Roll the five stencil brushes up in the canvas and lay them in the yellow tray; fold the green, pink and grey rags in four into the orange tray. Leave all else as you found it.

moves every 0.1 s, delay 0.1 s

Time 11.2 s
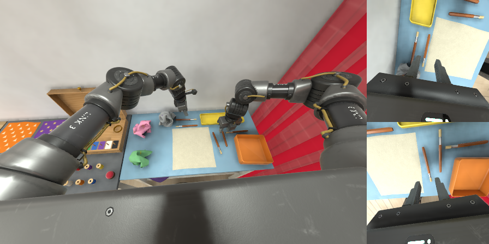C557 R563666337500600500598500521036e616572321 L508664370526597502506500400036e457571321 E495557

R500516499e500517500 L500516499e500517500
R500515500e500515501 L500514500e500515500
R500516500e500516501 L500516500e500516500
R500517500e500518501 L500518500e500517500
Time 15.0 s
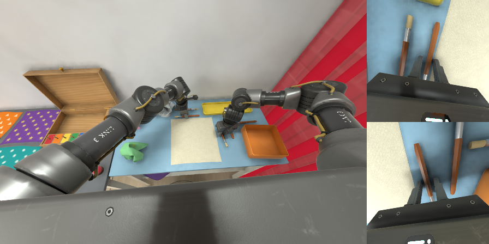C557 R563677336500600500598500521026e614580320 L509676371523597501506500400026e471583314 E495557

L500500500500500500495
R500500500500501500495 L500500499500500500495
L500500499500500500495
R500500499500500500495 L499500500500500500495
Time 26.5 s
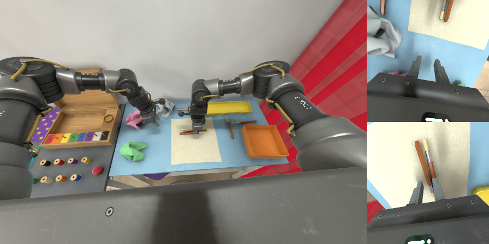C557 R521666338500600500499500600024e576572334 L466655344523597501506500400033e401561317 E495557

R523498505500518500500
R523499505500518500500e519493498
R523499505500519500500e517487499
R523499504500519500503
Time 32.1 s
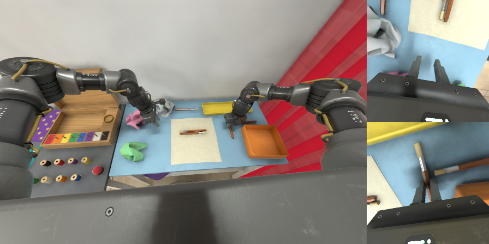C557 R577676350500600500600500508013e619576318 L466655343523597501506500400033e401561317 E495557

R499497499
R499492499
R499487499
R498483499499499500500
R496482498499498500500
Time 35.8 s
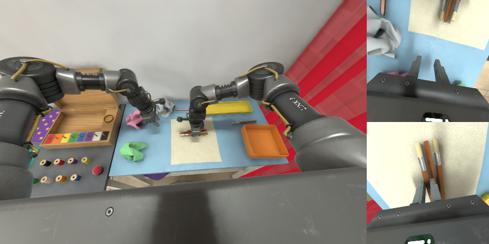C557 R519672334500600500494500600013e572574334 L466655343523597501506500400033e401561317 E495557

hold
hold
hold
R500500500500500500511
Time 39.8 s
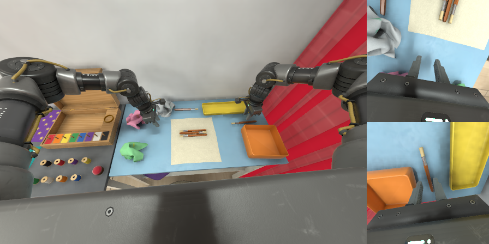C557 R601659358513599501490500600027e624558317 L466655344523597501506500400033e401561317 E495557

R502504499
hold
R500500500
hold
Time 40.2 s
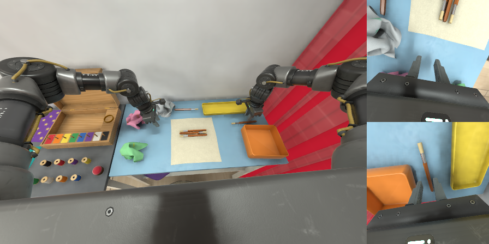C557 R603661358514599501490500600027e624559317 L466655343523597501506500400033e401561317 E495557

hold
R499502500e497498503
R499504499
R499509500
R499515500
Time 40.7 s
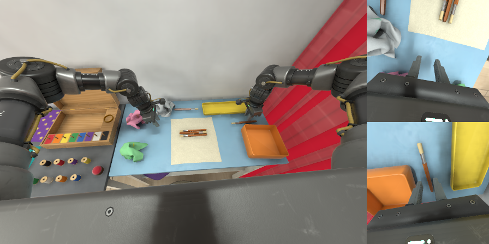C557 R602661358514599501490500600027e623558318 L466654343523597501506500400033e401560317 E495557

R499520500
R499521500
R499519499
R500516500
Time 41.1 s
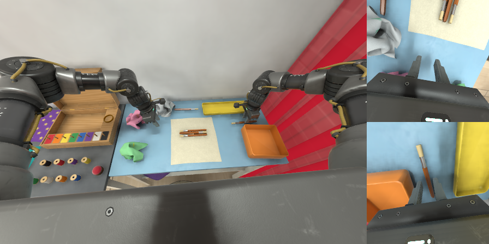C557 R602669358514599501490501600027e621563319 L466654343523597501506500400033e401560317 E495557

R500513500
R500510500
R499506500
R500503500
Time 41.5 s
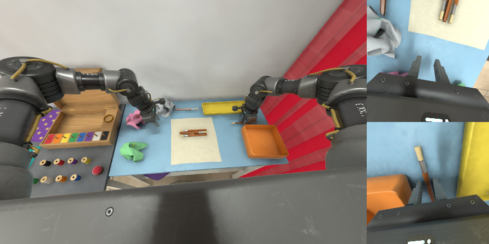C557 R602675358514599501490500600027e620567319 L466654343523597501506500400033e401560317 E495557

hold
hold
hold
R500500500500501500495
hold
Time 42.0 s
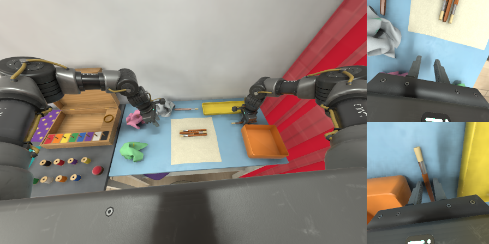C557 R602676358514599501490500600027e620568319 L466654343523597501506500400033e401560317 E495557

hold
R500500499500500500495
hold
R500500500500500500495
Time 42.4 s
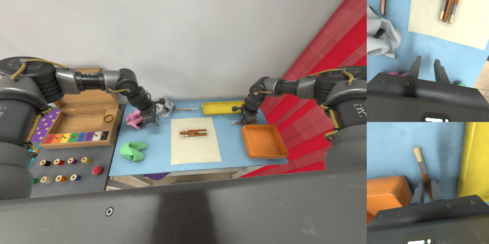C557 R602676358514599501491500600017e620568319 L466654343523597501506500400033e401560317 E495557

hold
R500499500500500500496
hold
R500500500500500500496
R500500500500500500505
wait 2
R500498499
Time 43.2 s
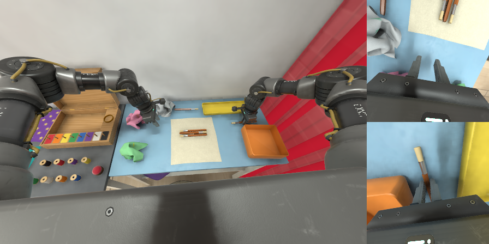C557 R602676358514599501491500600013e620568319 L466654343523597501506500400033e401560317 E495557

R499496499
R498492500
R497488500
R495482500
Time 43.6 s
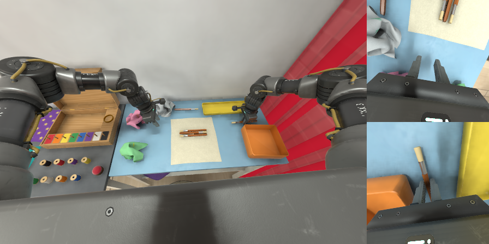C557 R601674358514599501491500600013e620567319 L466654343523597501506500400033e401560317 E495557

R493479499
R487481498
R480485498e492488506
R469490497
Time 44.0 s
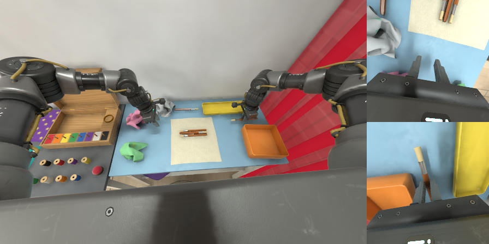C557 R597666358514599501491500600013e621562319 L466654344523597501506500400033e401561317 E495557

R460494496500501500500
R455497495
R454497496
R454497495500501500500
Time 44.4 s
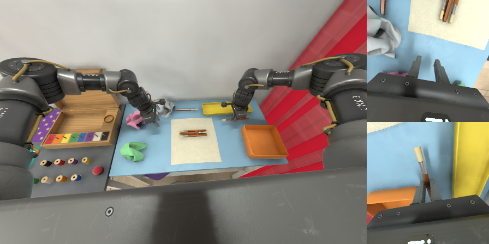C557 R581664356514599501492500600013e613562324 L466655343523597501506500400033e401561317 E495557

R455497494
R455498492499501500500e468501513
R454499489e465501513
R455500486
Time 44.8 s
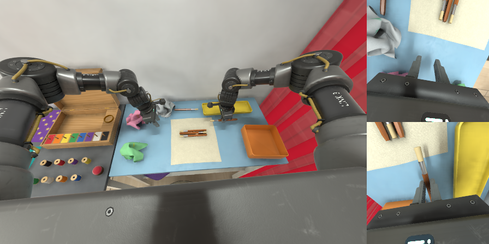C557 R561663353514599500493500600013e600562330 L466655343523597501506500400033e401561317 E495557

R456501484
R458502482e465501508
R458503481e460495508
R458502482
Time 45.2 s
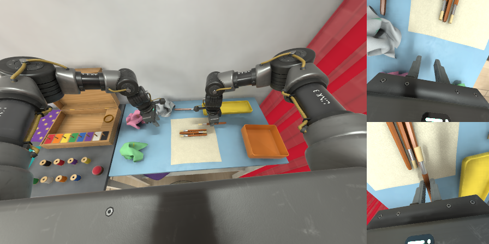C557 R543663346514599500493500600013e585564334 L466654343523597501506500400033e401560317 E495557

R458503482
R460503483
R465505484
R474507489
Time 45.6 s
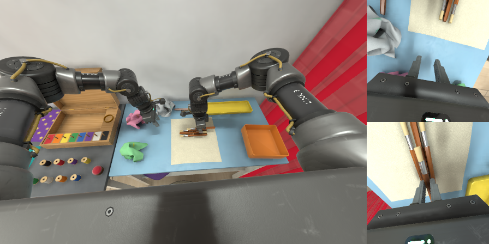C557 R526664339514599500493501600013e569565336 L466654343523597501506500400033e401560317 E495557

R483509494
R490511497
R495513499
R497512499
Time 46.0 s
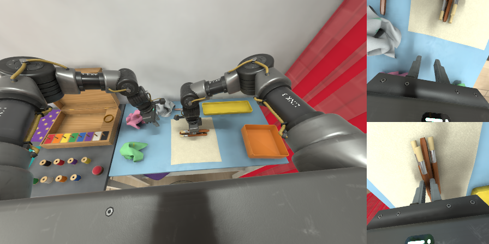C557 R519669336514599500493501600013e561569335 L466654343523597501506500400033e401560317 E495557

R497509499
R498505500501500500500
R499503500
hold
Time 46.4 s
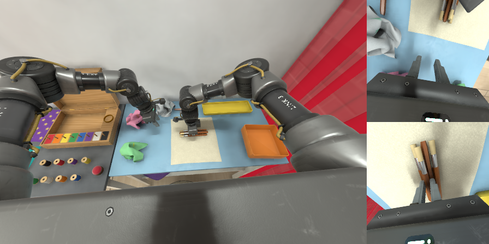C557 R518672336514599501493500600013e560572334 L466654343523597501506500400033e401560317 E495557

hold
hold
R500500500500500500511
hold
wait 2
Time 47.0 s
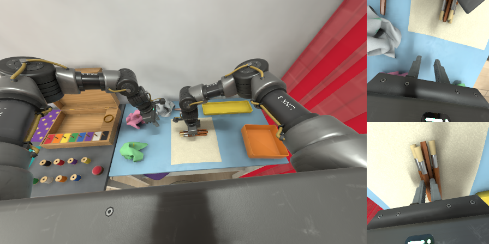C557 R518672336514599501493500600013e559572334 L466654343523597501506500400033e401560317 E495557

hold
hold
hold
hold
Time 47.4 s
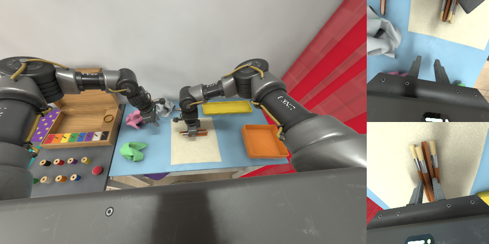C557 R518672336514599501493500600024e559572334 L466654343523597501506500400033e401560317 E495557

R500498500
R500495500
R500490500
R500485502
R499482508500501502500
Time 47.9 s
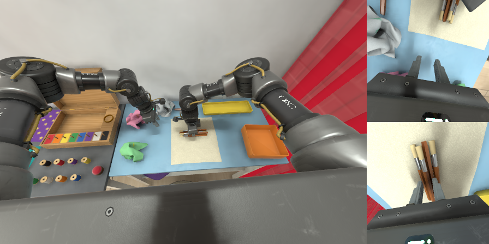C557 R518670336514599501493500600024e560571335 L466654343523597501506500400033e401560317 E495557

R497483516500501503500e507485502
R494489527500500505500e507487501
R492495536500500507500e506493501
R492499542500501509500e506498501
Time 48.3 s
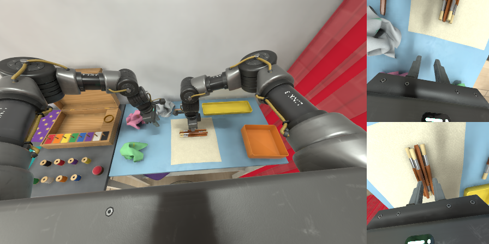C557 R516664343510600501494499600024e562566336 L466655344523597501506500400033e401561317 E495557

R491499546501501510503
R491499546501501510500
R491500544501501510500
R490500545501501510500
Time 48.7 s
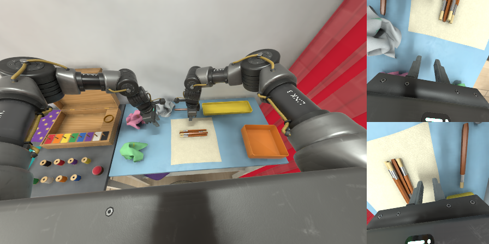C557 R513664361496600501495499600026e563566335 L466655343523597501506500400033e401561317 E495557

R490500545501501509500
R492500539501501508500
R493500532502501507500
R495500520
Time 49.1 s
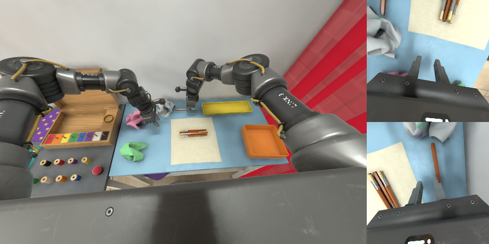C557 R509664379483599502497498600027e557569334 L466655343523597501506500400033e401561317 E495557

R497500510501500502500
R499500504
hold
hold
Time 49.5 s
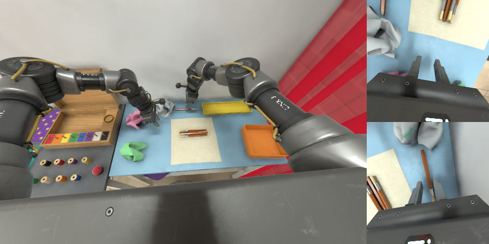C557 R508664385479598503497497600027e552571334 L466655344523597501506500400033e401561317 E495557

R500501500
R500503501
R499508501
R498512501
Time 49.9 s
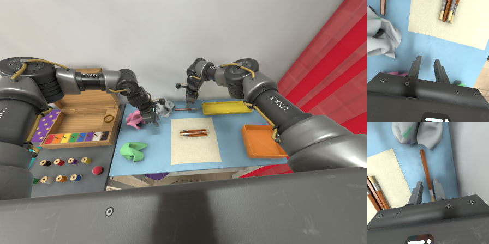C557 R508665386479598503498496600027e551571333 L466655344523597501506500400033e401561317 E495557

R498516501
R498517501500501500500
R499516501
R500514500
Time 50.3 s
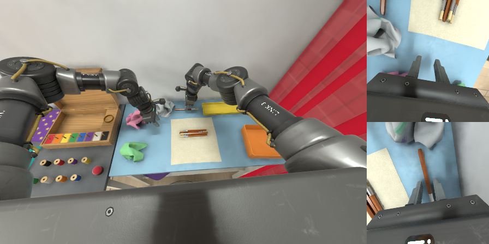C557 R507671386479598503498497600027e546577331 L466655343523597501506500400033e401561317 E495557

R500511500
R500508500
R500505501
R500503500
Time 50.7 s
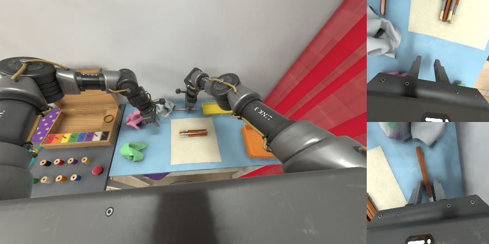C557 R507676386479598503498497600027e542582329 L466655343523597501506500400033e401561317 E495557

hold
hold
hold
R500500500500500500495
hold
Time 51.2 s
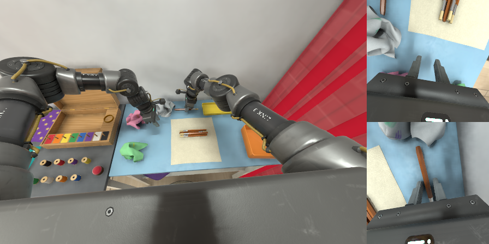C557 R507676386479598503498497600027e541582328 L466655343523597501506500400033e401561317 E495557

hold
R500499500500500500495
hold
R500500500500500500495
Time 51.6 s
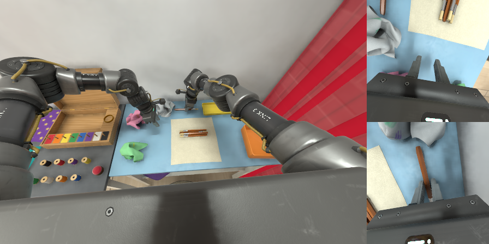C557 R507676386479598503498497600017e541582328 L466655343523597501506500400033e401561317 E495557

hold
R500500499500500500496
hold
R500500500500500500496
